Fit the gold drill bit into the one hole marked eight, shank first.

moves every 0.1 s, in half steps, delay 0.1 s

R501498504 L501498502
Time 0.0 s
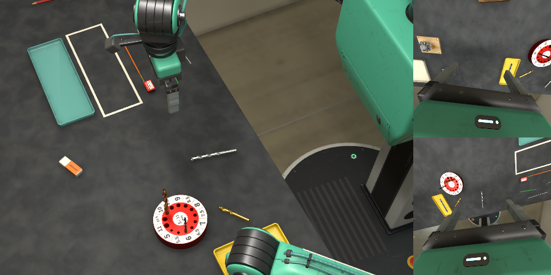C556 R476763457501600500466500594110e493721548 L515788351500600500467500594110e604746325

R504504501499502498500
R509512495501506496491
R517528487502512493500
R525544478503518489492
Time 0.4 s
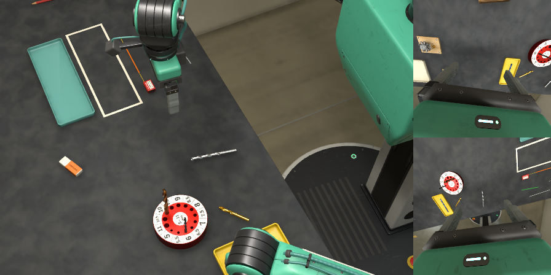C556 R477765456503600501470500595101e492721547 L515788351500600500467500594110e604746325

R534556472504524484500
R537562469503528481493
R539564468503528481500
R539564468501528481492e490534472
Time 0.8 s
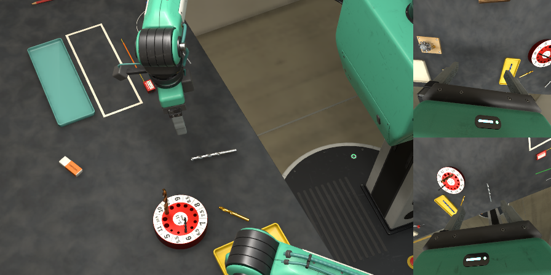C556 R485778449516599502488500599086e490727541 L515788351500600500467500594110e604746325

R539566468499528482500e490538478
R539566468498528480492e488546480
R539566468497528480500e488550480
R536566467497528480492e491548482 L501498504
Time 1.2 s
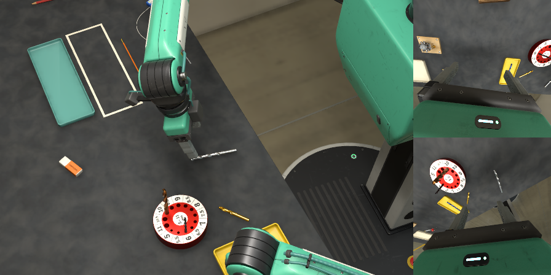C556 R493792442530595498509500600070e488735536 L515788351500600500467500594110e604746325

R538564466495528481500
R538564466495530481493
R539564468493528481500
R539564468491528482493
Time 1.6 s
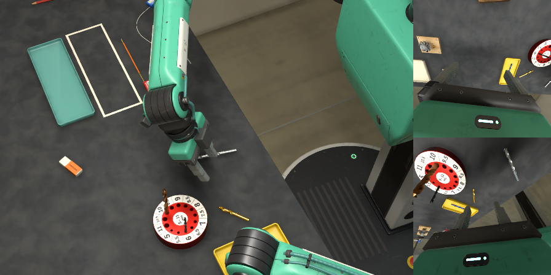C556 R501807434542590487531499595055e486746534 L515788351500600500467500594110e604746325

R537562469491528484500
R534558472492526486500
R527544478492520488500
R517528487493512491500
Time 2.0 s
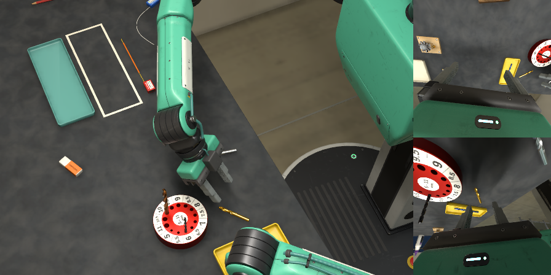C556 R508821427549583473549500587048e485758533 L515788351500600500467500594110e604746325

R509514493497506497500
R504504499499502498497
R502498501500502500497
R501498502
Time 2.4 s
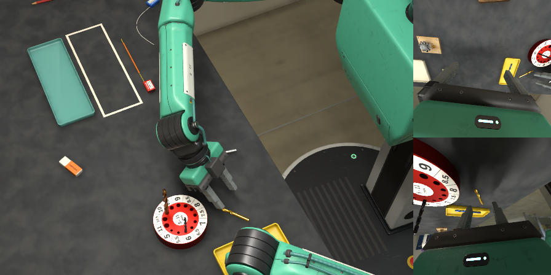C556 R510823425550581469553499585045e485762533 L515788351500600500467500594110e604746325

hold
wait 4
R503496503
hold
R501498504
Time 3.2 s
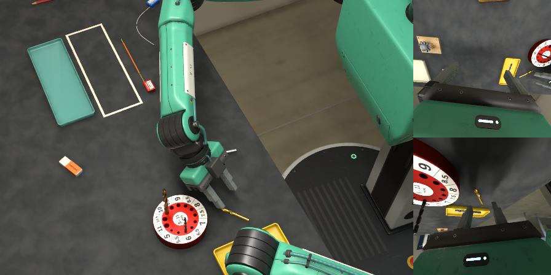C556 R510823425550581469553500585045e485762534 L515788351500600500467500594110e604746325

hold
hold
R500506500498498501496e500502494
R499518498498496501485
R499530496500494500500
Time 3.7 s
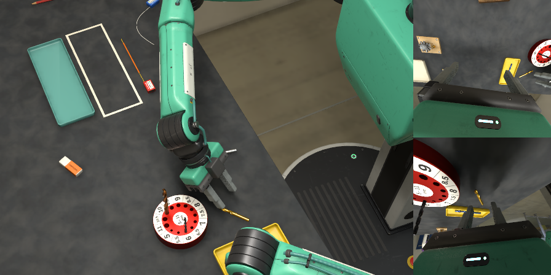C556 R510825425550581469552500585032e485762534 L515788351500600500467500594110e604746325

R499540496500492500496
R501538496500492500500
R501530498
R500518500500498500500
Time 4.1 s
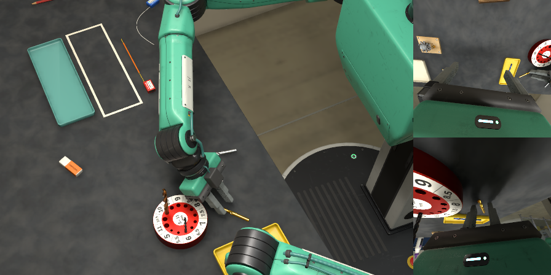C556 R509833423552581472548500588026e485767530 L515788351500600500467500594110e604746325

R501508502
hold
hold
hold
R501502502500500500496
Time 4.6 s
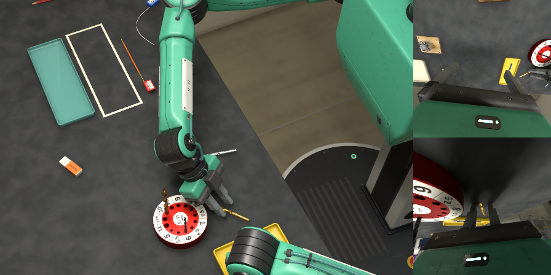C556 R509834423552581472547500588026e486768529 L515788351500600500467500594110e604746325

R501500502498500501474
hold
hold
R501500502501500502500
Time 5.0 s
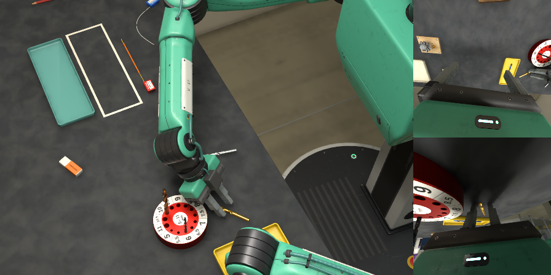C556 R509834423553580472547500588020e486769530 L515788351500600500467500594110e604746325

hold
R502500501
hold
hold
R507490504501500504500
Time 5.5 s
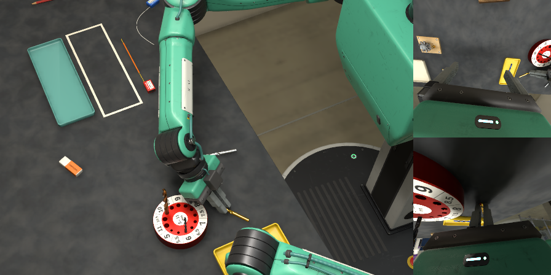C556 R509834423552581472547500588006e486768529 L515788351500600500467500594110e604746325

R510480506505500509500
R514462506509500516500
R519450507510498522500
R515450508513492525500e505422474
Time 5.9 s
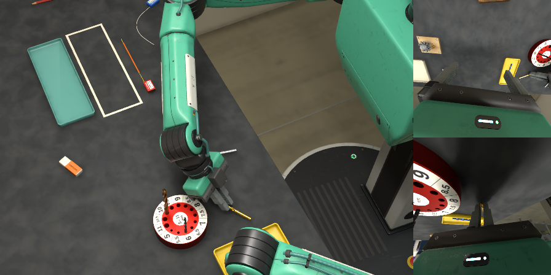C556 R511830424546585475547500588008e485762529 L515788351500600500467500594110e604746325

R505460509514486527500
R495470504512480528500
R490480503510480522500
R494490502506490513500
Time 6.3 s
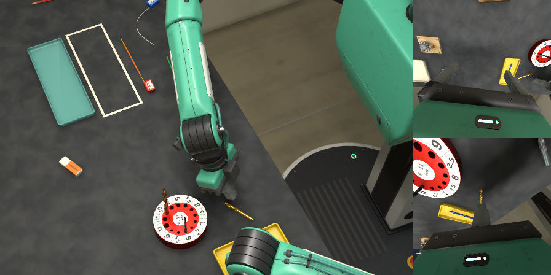C556 R512821425530595487538501592000e487747522 L515788351500600500467500594110e604746325

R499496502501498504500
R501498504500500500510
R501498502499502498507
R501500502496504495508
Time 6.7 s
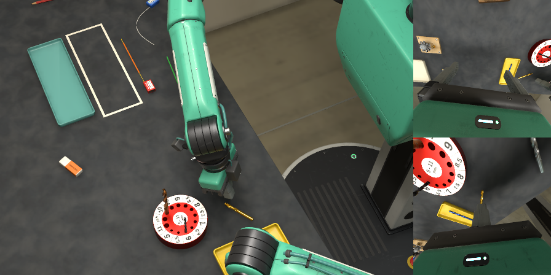C556 R511820425525596491534500594008e488744520 L515788351500600500467500594110e604746325

R503504503494508487500
R503506503492512479522
R501506504489516476500
R501508504486516473512
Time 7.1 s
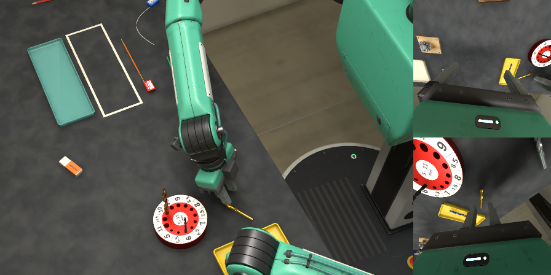C556 R511821425533593486539500592030e487749524 L515788351500600500467500594110e604746325

R501508504486516473500
R501508504487516475504
R502504501488514480500
R503502503492508488500
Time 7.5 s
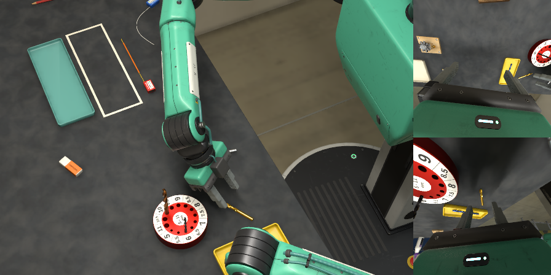C556 R511823425548583472550500586046e485760532 L515788351500600500467500594110e604746325

R502500501494504493500
hold
R501500502500500500500
R501498502
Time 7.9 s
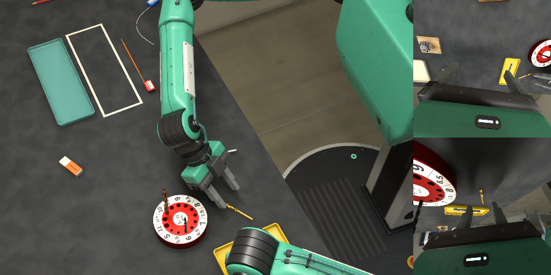C556 R511824425552579466554500584046e485763535 L515788351500600500467500594110e604746325

hold
R503498503
hold
hold
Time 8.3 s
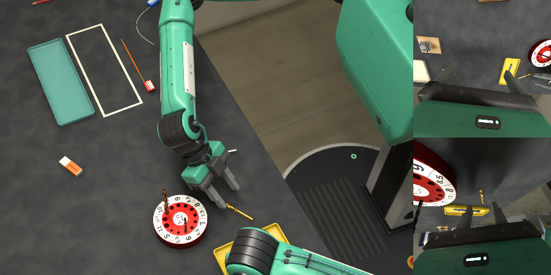C556 R511824425552579467554500584046e485763535 L515788351500600500467500594110e604746325

R501500502500500500495
R502506501
R504516501500502500489
R506530500
